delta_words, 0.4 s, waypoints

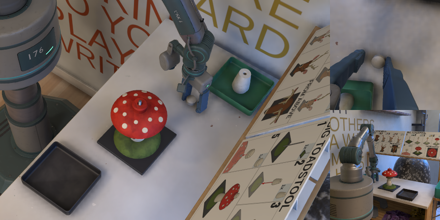R 182 1305 889, 0 100 0, -69 0 73, 50. Camera 1317, 7 84 54, 100 -8 0

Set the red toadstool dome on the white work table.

R left 5 up 43 away 1 cw 1 tipright 1
